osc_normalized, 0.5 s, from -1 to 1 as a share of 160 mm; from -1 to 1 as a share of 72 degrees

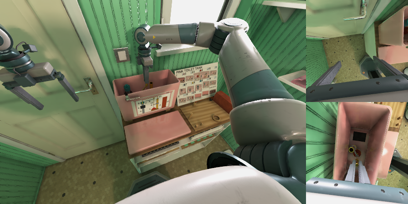R 660 -172 1069, 1 -1 -100, -100 1 -1, 12. L 554 263 1135, 0 0 -100, 0 -100 0, 128. Base. Head -20 48. Camera 131 -26 1472, 63 -23 -75, -34 -94 0

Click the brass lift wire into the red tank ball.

[-0.005, 0.003, -0.072, 0.000, 0.000, 0.000, 1.00, 0.000, 0.000, 0.000, 0.000, 0.000, 0.000, -1.00, 0.000, 0.000, 0.000, 0.000, 0.000]
